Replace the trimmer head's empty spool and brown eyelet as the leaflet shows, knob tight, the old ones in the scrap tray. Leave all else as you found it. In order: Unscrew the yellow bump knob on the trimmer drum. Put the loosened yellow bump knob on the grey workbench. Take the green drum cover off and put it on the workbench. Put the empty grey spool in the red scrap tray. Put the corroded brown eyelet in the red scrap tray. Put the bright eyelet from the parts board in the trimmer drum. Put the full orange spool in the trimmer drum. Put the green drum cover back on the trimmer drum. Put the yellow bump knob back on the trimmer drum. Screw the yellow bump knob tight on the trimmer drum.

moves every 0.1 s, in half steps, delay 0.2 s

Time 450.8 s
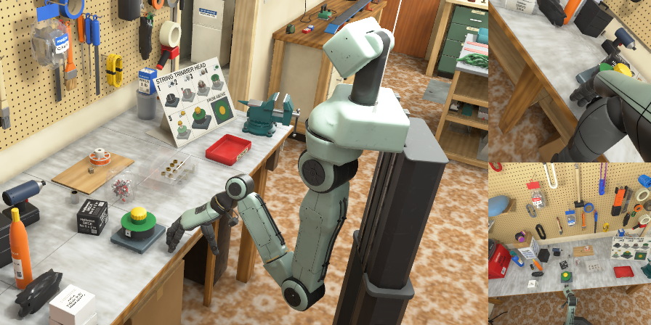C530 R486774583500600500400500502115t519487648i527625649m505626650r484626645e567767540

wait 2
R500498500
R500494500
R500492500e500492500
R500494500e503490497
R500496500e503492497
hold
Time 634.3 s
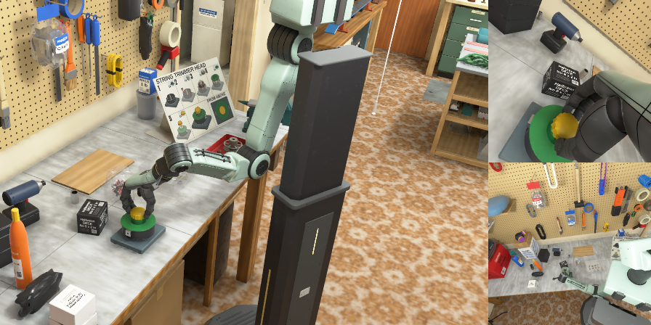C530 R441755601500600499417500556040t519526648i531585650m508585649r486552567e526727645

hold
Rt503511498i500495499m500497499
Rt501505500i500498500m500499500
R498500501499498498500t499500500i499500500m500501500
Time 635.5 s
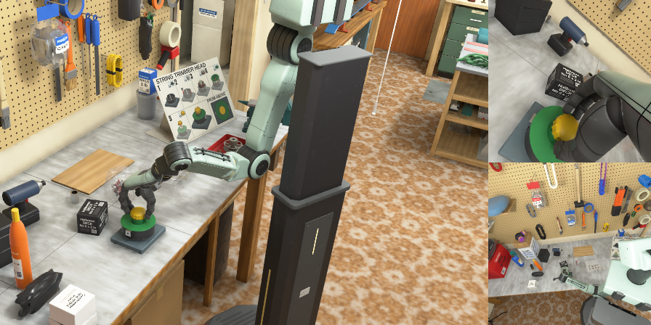C530 R441755601501600501406500535048t519522649i531588650m508589649r486552567e529729649

R500502500498428501500t501500500r500497508
R500500500498430501500t501501500m500501500r500497508
R501500502498432501500r500499506
R501502502499432498500r500500504
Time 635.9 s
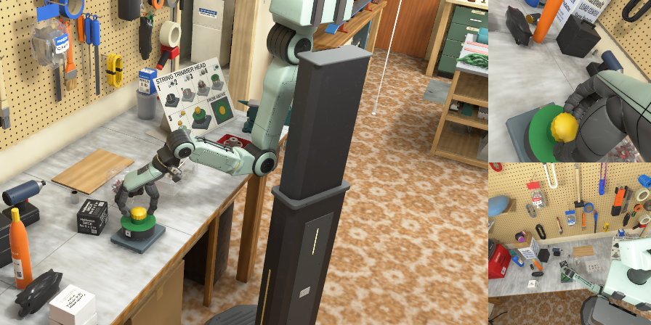C530 R441755601500600501402500479052t518520648i531591650m508591649r487549572e534731657

R500500500499430498500
R500500500498430501500
R500500500498428501500r500500501
R500500500499426498500
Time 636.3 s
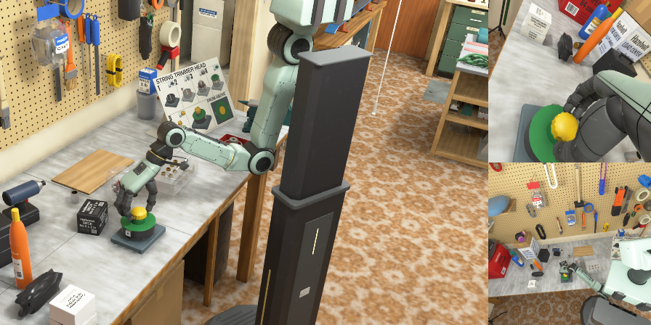C530 R441755602500600501426501433052t519520648i531591650m508591649r487548579e532730659

R498500501499424498500
R498500501499422498500
R500498500499420498500
R500498500499420498500
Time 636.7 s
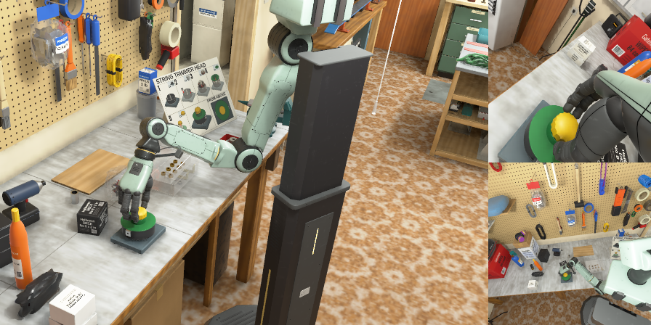C530 R441755601499600500473500404052t519521648i531591650m508591649r487548580e521728658

R501498502501426497500t500502500i500498500m500499500
R501498502501452497500t500505500i500495500m500496500
R500498500499482498500i500495500
R502500499499494498500t500504500i500496500m500496500
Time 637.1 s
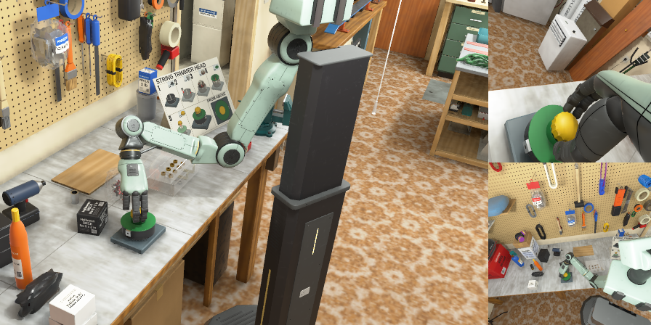C530 R441755602499600500531500405051t519521648i531591650m508591649r487548580e505722654

R503500501500502500500t501500500i500499500m500501500
R501500502500534500500t501506499i500496499m500498499r500500499
R501500502500566500500t502514498i499493499m500495499r500500496
R503498501500578500500t502518496i499491498m500492498
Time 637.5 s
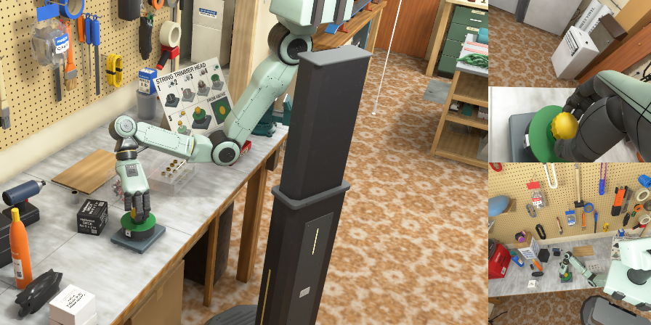C530 R441755601500600500538500408043t519524649i531586650m508587649r487548580e503721653

R502498499500580500500r500500496
R502500499500578500500t502517497i499489498m500493499r500500497
R501498497501578502500t502515497i499490498r500500497
R501498497501576502500t502514498m500494499r500501497
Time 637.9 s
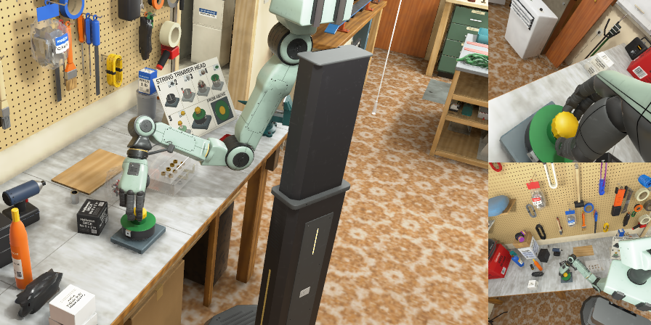C530 R441755602501600500477501403039t519527648i531586650m508585649r487548575e521728658

R502500499499572503500t502512498i499493499m500496499r500501497
R500500500499570503500t503510498i499494499m500498499r500501497
R499498498501568502500t502508498i499495499r500501497
R499500498501566502500t502507499i499496499m500499500
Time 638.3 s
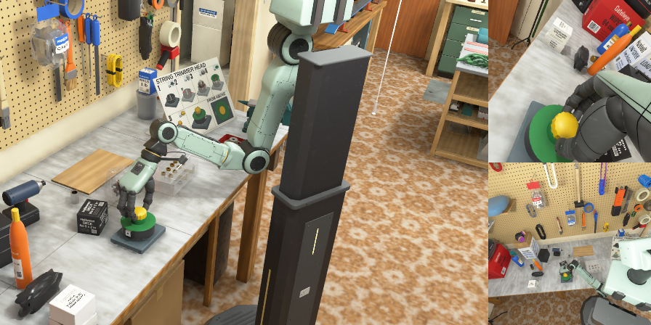C530 R441755602501600500433500426039t518526649i531585650m508584649r487549571e530730659

R499500498501566502500r500501498
R499498498500566500500t502510498i499495499m500498499r500501499
R499500498500568500500t502511498m500497499r500501499
R499500498503572501500
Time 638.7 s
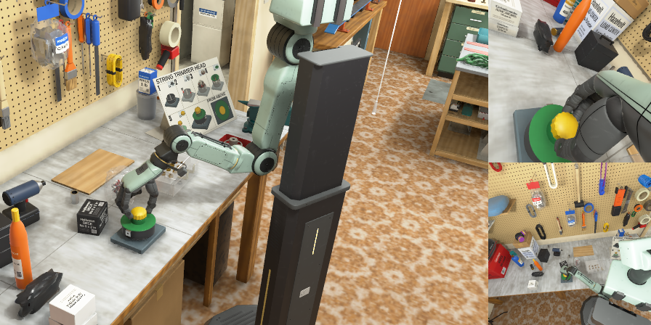C530 R441755602500600500405500468041t519525648i531585650m508585649r486550568e535731659

R499498498503576501500t502512498i499494499
R497500497502578499500
R497500497502580499500
R497498499502580499500
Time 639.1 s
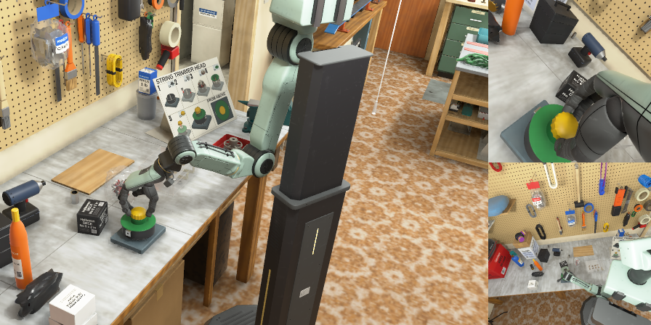C530 R442755602500600500402500522040t519526648i531585650m508585649r486551567e532730653

R497498499502556499500
R497498499502522499500t503511498
hold
R498498501500500500500
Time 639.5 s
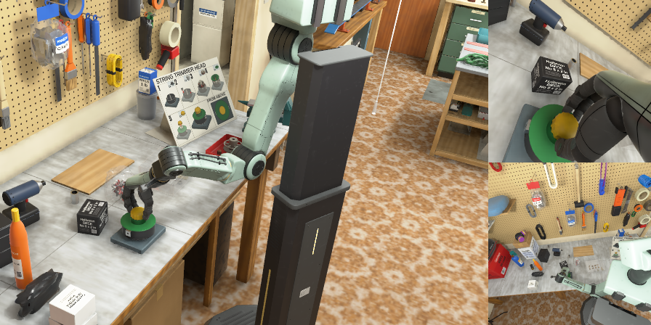C530 R441755601500600500428500570040t518526648i531585650m508585649r486551567e523726642

hold
Rt502509499i500496499
Rt501504500i500498500m500499500
Rt500499500i499500500m500501500
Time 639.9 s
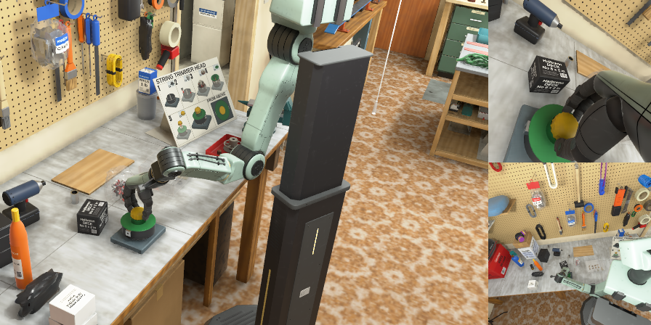C530 R442755602500600500429500570040t519526648i531585650m508584649r486551567e523726641

R497498499500496500500i500501500
R497500499500494500500i500501500m500501500
R497500499500472500500t501500500i500501500m500501500
R500500500500442500500t501499500i500502500m500502500
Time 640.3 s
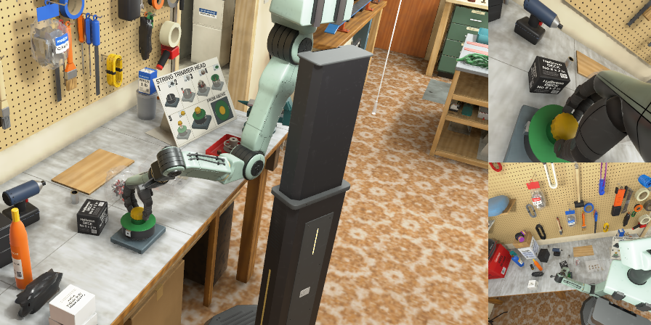C530 R441755602500600500428500569043t518523649i530586650m508585649r486551567e523726642

R501500502500426500500t501496500i500504500m500505500
R501500504500422500500m500505500
R501500502498424501500t500498500i500504500m500503500r500499502
R500500500498428501500t500501500i500502500r500499506
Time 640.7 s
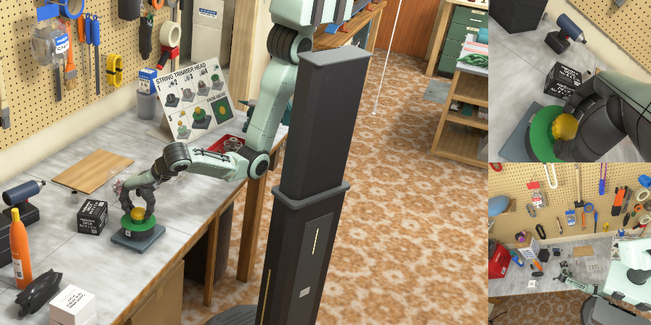C530 R441755601501600500408501538047t519522649i531588650m508588649r486551567e529729649

R500500500498430501500t500501500r500497508
R502500499498430501500r500498508
R501500502498432501500r500499506
R501500502498432501500
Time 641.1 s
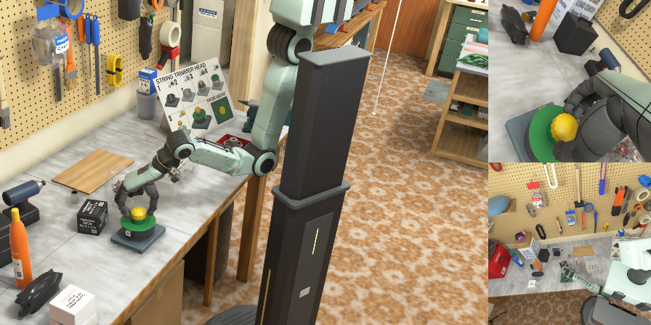C530 R441755601501600501401501483052t519520649i531591650m508591649r487550573e534731657

R500502500498432501500r500500502
R500500500500432500500
R498500501499430498500
R498500501499426498500
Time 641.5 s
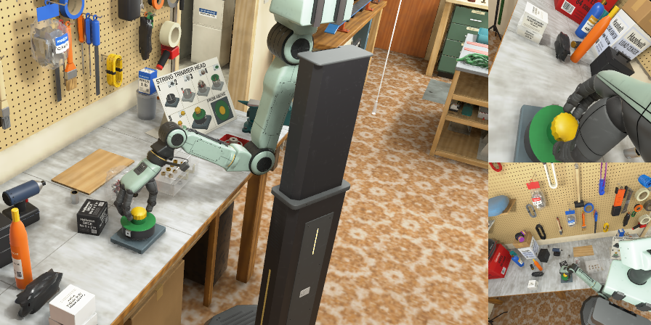C530 R441755601500600500423500436052t519520649i531591650m508591649r487548579e533731659

R500500500499424498500
R500500500499422498500
R499500503499422498500
R500500500499422498500
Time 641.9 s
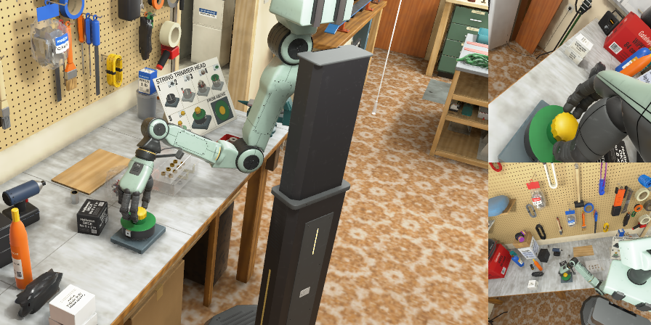C530 R441755601499600500476500403052t519520649i531591650m508591649r487548579e518727657

R500500500501424497500t500501500i500499500
R500498500501444497500t500504500i500495500m500496500
R500498500501474497500t500505500
R501498502502492499500t500505500i500495500m500496500
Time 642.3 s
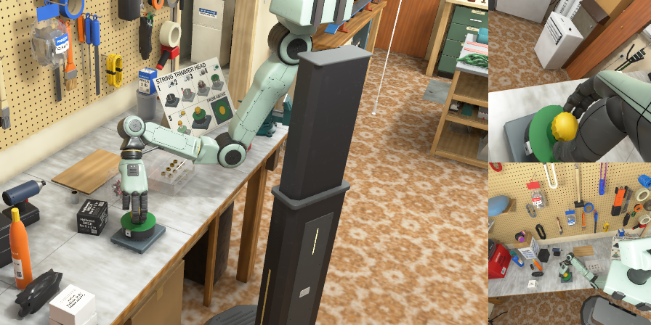C530 R441755601499600500528500404052t519521649i531591650m508591649r487548579e507722654

Rt500504500i500499500m500497500
R503500501500524500500t500504499i500496499
R501500502500556500500t501511498i499492499m500495499r500500497
R501500502500574500500t502518496i499490498m500492498r500500496
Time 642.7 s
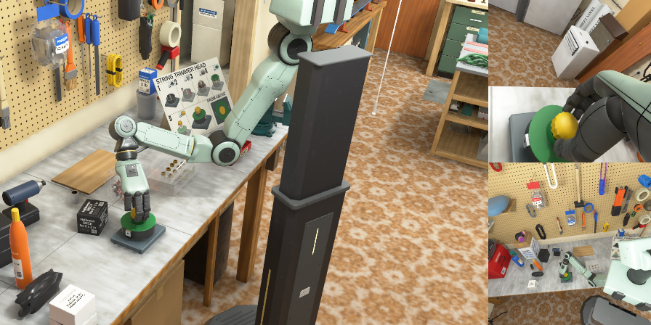C530 R441755601500600500539500408044t519525649i531588650m508587650r487548579e503721653

R501498502500580500500
R500498500500580500500t502517497i499489498m500491498r500500497
R500498500501580502500t503515497r500500497
R502498499501578502500t503514497i499491498m499493498r500500497
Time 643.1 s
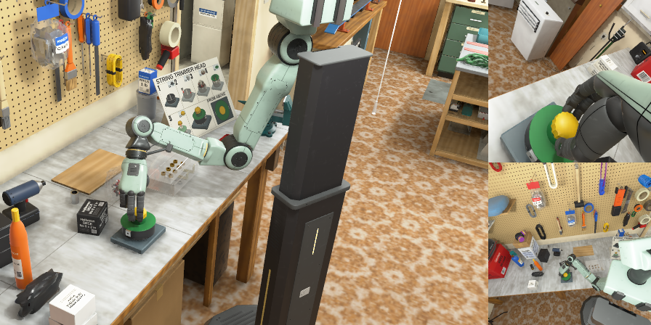C530 R441755602501600500489500401040t519527648i531586650m508586650r487548576e516726657

R502498499501572502500t502513498i499492499m499494498r500501497
R500498500501568502500t502511498i499493498m500495498r500501497
R500498500501568502500i499493499m500496499r500501497
R502498499501568502500t502510499i499494499r500501497
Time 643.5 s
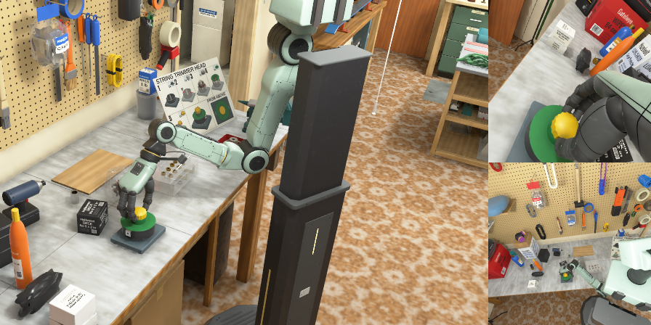C530 R441755602501600500436500423040t519526648i531586650m508585650r487549572e529730659

R500498500503566501500
R499498498502564499500t503509499r500501498
R499500498500566500500m500497499r500502499
R499500498501570502500t503508499i499495499
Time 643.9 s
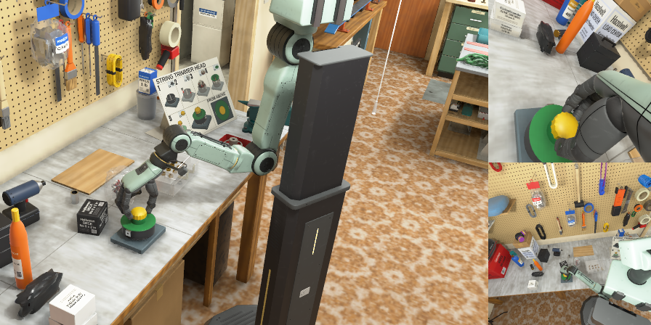C530 R441755602500600500406500465041t519526649i531586650m508585650r487550568e535731659

R499498498502574499500t502507499i499496499m500499499
R499500498502576499500t502506499r500499501
R499500498502578499500
R499500498502580499500t502509499m500498500r500499501
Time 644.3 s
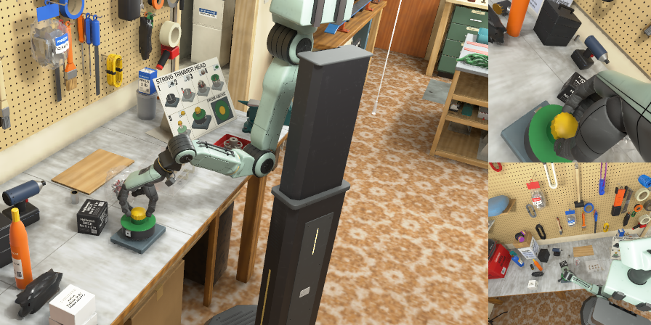C530 R441755602500600499402500518041t519525649i531586650m508585649r486552567e532730653

R499498498502564499500t503511498i499495499m500497500
R499498498501532497500t503512498i499494499r500501500
R497498499r500501499
Rt503510498i499495499
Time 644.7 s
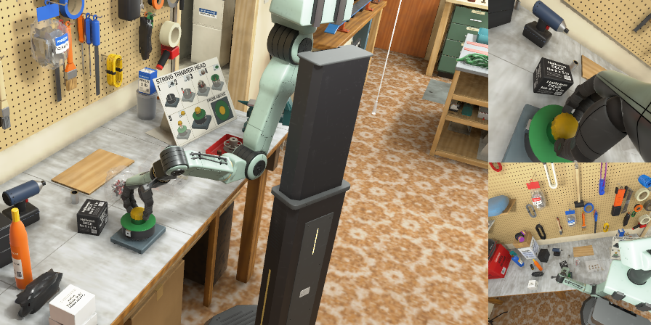C530 R441755602499600499426500567041t519525649i531585650m508585649r487551568e524726643

Rt503509498
Rt502505499i500497499m500499499
Rt500501500i500499500m501500500
R499498498502496499500t500500501i500501500m500501500
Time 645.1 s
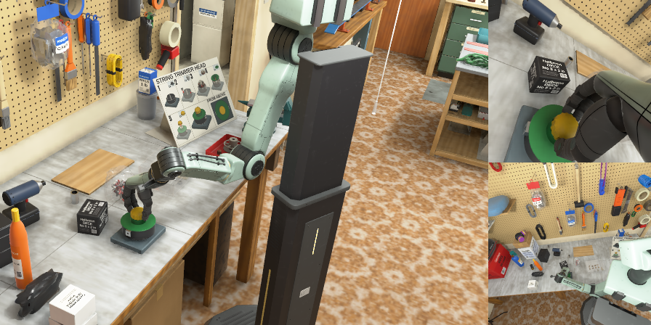C530 R441755602500600500429500570041t519525648i531585650m508585650r487552568e523726642

Rt500500501i500501500m500501500
R499500498499480498500t500500499i500501500m500501500
R500500500499450498500t500500499i500501500m500502500
R501500502500430500500t500496499i500505500m500505500
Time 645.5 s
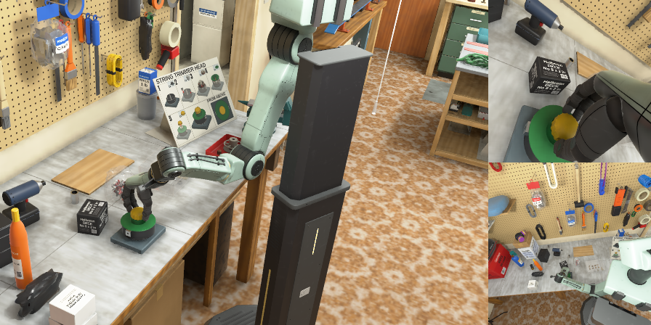C530 R441755601500600500427500568044t519523649i531586650m508586650r487552568e523726641

R501500504498422501500t500496500r500498505
R501500504498422501500r500497508
R501500502498426501500t501500500r500497508
R500502500500428500500r500499506
